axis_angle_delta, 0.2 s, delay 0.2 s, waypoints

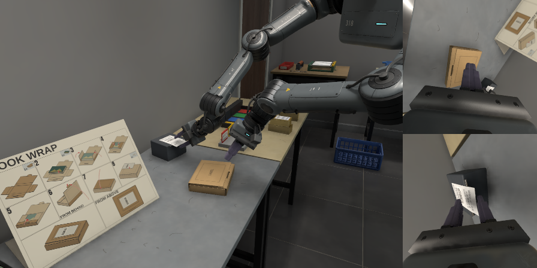R 637 -322 886, 50 -63 -59, -36 46 -81, 36. L 515 -10 953, 50 -20 -84, 78 -31 54, 0. Base. Camera 771 813 1392, -18 -91 -38, -98 21 -2

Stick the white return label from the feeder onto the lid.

right position: 0.0 0.1 -0.1; rotation: 0.80 0.56 0.22 0.8; gripper: 0.0
left position: 0.0 0.0 0.1; rotation: 0.44 -0.15 -0.89 0.3; gripper: 0.0
base: 0.0 0.0 0.0
